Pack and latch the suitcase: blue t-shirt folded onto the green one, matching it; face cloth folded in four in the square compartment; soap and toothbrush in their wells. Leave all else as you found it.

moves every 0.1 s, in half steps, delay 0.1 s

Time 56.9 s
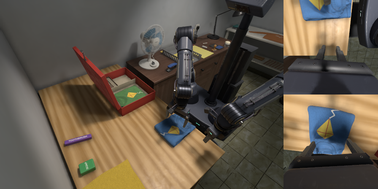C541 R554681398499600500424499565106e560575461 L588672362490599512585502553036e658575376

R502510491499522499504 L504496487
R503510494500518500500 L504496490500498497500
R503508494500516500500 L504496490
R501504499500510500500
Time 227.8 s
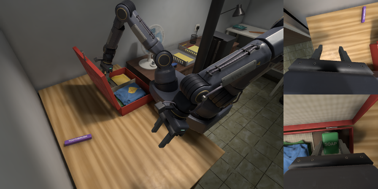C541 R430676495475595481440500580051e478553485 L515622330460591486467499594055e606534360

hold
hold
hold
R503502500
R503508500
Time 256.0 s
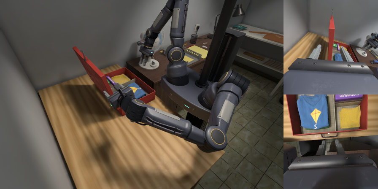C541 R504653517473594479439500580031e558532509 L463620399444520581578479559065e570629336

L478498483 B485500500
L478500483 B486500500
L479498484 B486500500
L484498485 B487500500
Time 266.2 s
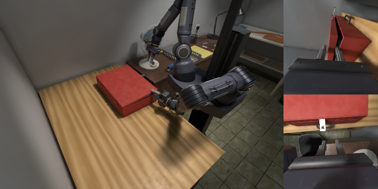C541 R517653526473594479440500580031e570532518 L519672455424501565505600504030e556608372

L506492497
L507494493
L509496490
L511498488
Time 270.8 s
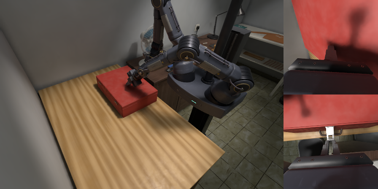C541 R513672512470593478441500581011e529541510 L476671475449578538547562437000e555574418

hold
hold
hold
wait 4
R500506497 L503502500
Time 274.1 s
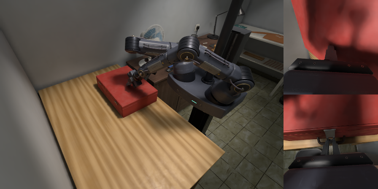C541 R507685507452581465441500581011e488598480 L476672475449577538547563438000e554575418

R493506493 L503528500
R491506492
R491506492
R493506493
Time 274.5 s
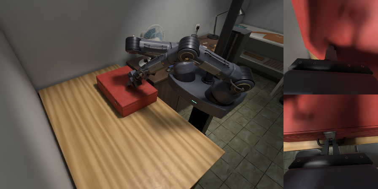C541 R506686506452581466441500581011e488598478 L476672475448576538547563438000e554575418

R493504493
R494504495
R496502496
hold
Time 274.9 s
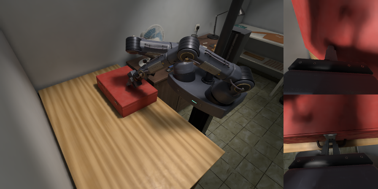C541 R504686505452581466441500581011e489597476 L476672475448576539547563438000e554575418

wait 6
R496502496
R494502495
R490502493
R488500492 L503528500
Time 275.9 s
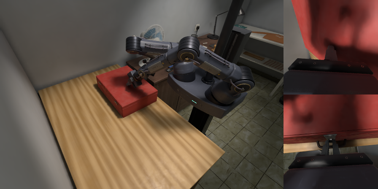C541 R504686505453581466442500581011e489597476 L476672475448576538546563438000e554575418

R487500491
R485502489
hold
hold
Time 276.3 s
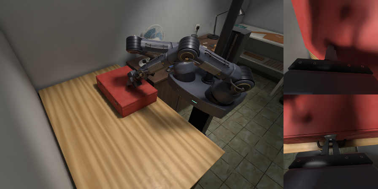C541 R504686505453582466442500581011e489596474 L476672475448576538546563438000e554576418

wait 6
L507534501
R485502489 L507538501
R484502488 L507540501
R482502487 L509544502
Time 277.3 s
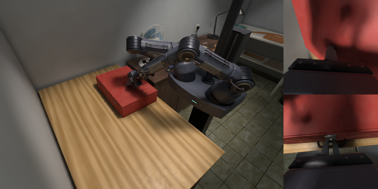C541 R504686505453582467442500581011e490595474 L476672475447576538546564438000e554576418

R479502484
R477502484 L510544504
hold
hold
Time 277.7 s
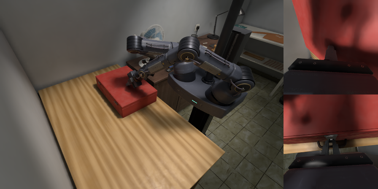C541 R503686504454582467442500581011e490595473 L475672474446575539545565439000e554576418

hold
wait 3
R481502485 L520548508
R477502484 L524550509
R475502483 L527552509
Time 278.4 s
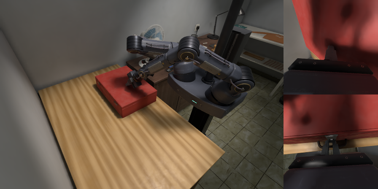C541 R503686504454582467442500581011e490594472 L475672474445574538545565439000e554576419

R472500480 L532554510
R469500477 L535554513
R468500476 L539554514
hold
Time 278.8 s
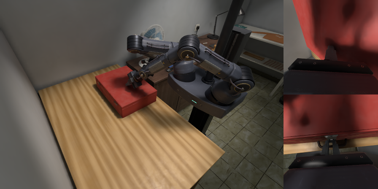C541 R503686504455583468442500582011e491593471 L475672474443573538544566439000e555575420

hold
R474502481 L533550511
R480500487 L524544509
R488500492 L517538505
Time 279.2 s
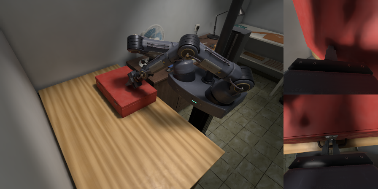C541 R503686504455584468442500582011e491593471 L475672474443573538544566439000e555574421

R496500496 L510532501
R501500501 L506526500
R506498505497500503531 L503522497
R509498508 L503520497
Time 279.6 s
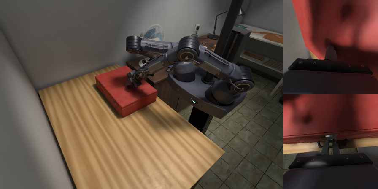C541 R503686504453581466441500581011e489595474 L475672474447576538546564439000e554576418

R509496508 L503518497
hold
hold
R503500500
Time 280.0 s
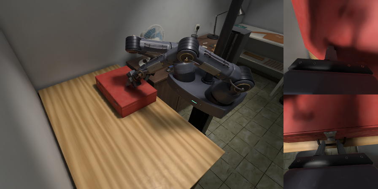C541 R505686506453581465441500581042e489596477 L475672474448577538547563438000e554576417

hold
hold
hold
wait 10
R496504496500500500497
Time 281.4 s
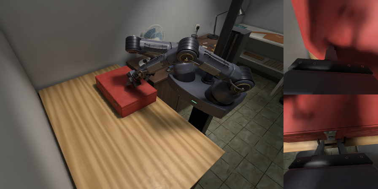C541 R505686506453581465441500581042e488596477 L475672474448577538547563438000e554576417

R491508495500500500496
R490510493
R491508492
hold
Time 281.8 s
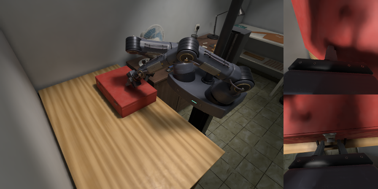C541 R503688505453581465442501581038e489597476 L475672474448577538547563438000e554576417

R500500497501500501497
hold
R501498501500500500497
hold
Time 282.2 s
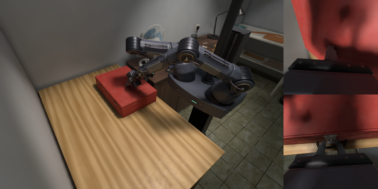C541 R502688504452581466441500581032e489597475 L475672474448577538547563438000e554576417

R501498501500500500497
R501500499
R503500497500500500497
hold
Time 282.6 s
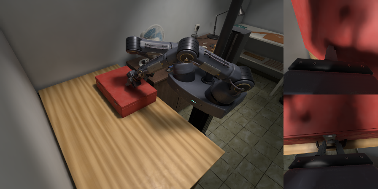C541 R502688505452581466442500581027e489596475 L475672474448577538547563438000e554576417

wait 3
R503500497499498501496
R503500497499498501509
R503500497499500499500
hold
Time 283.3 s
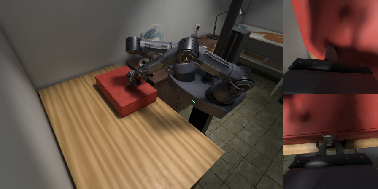C541 R502688505452581466442499581027e489597475 L475672474448577538547563438000e554576417

hold
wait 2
R506500497
R507500498e500512500
R508500500
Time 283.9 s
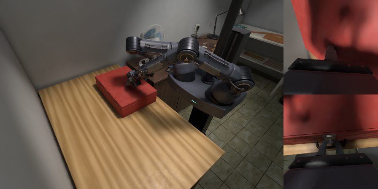C541 R502688505452581466442500581028e489597475 L475672474448577538547563438000e554576417

R510498501
hold
hold
hold
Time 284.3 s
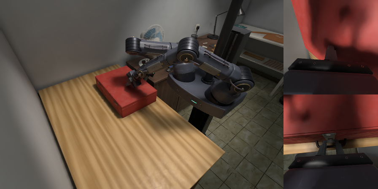C541 R503688505452581466442500581028e489598475 L475672474449577538547563438000e554576417

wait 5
R504500498500498500518 L503510497
L503504497
L504504498
R504498498
hold
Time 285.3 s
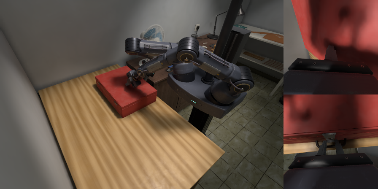C541 R503688505452581465441500581033e489598476 L475671474449577538547562438000e554576417

hold
hold
hold
R507490504500500500503 L504488496499500499510
R513482506501500499507 L505470494499500499511
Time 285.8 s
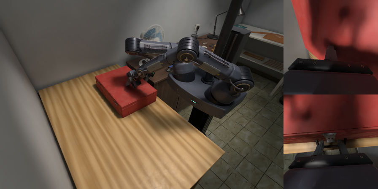C541 R503688505453581465441500581049e489598476 L475671474449577538547562438000e554576417

R517474511503500497500 L508456494
R519470512503500497505 L511452494500500500524
R521468516503500497500 L515452489
R522466517503500497505 L520452484500500500513
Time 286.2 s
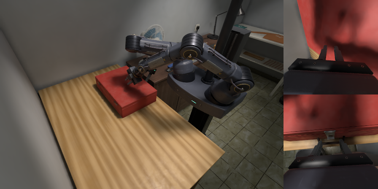C541 R506683507454582467441500581058e489595477 L477663473450578538548561437024e557570415

R523464519503500494500 L529452477
R523464519504500493505 L535454470500500500513e533456476
R523464519505500494500 L541458464e537454471
R525464520505500494505 L548460460500500500512
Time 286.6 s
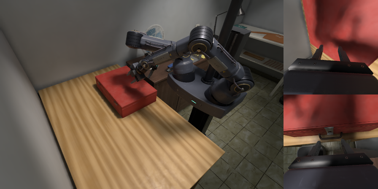C541 R511675511458585469441500581068e490589478 L483653467449578538548561437050e563562410

R524464522505500494500 L552466458
R522466520505500494504e508486500 L555472455500500500510
R521470519503500494500e503492500 L556478454
R519474518503500494503e504490501 L555484455500502500507
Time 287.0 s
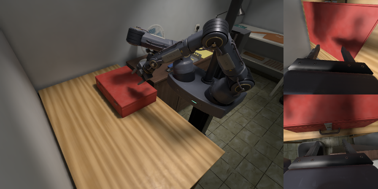C541 R515668516462588472441500581077e492584478 L493646458449578538548562437073e572552403

R518476516504500496500e504488501 L551490460
R515480513503500497500 L544492464500500500500
R510488507 L527496479
hold
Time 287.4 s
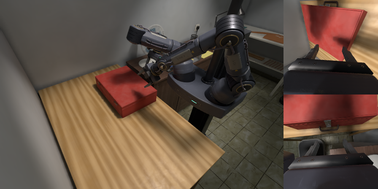C541 R518663519464590474441500581080e493582479 L503644450449577538548562437080e581547395

hold
hold
hold
R503498500
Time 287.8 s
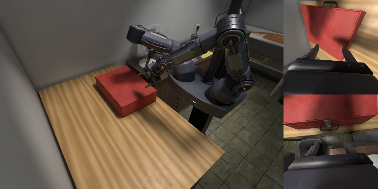C541 R518663519464590474441500581080e493581479 L503644450449578538548562437080e581547394

hold
hold
hold
hold
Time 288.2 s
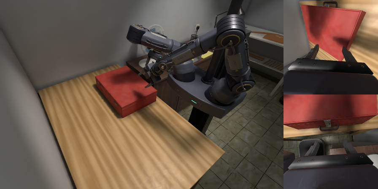C541 R518663519464590474441500581080e493581479 L503644450449578538548562437080e581547394

hold
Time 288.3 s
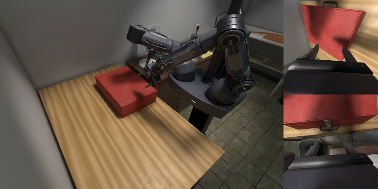C541 R518663519464590474441500581080e493581479 L503644450449578538548562437080e581547394

hold
hold
hold
hold
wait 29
done
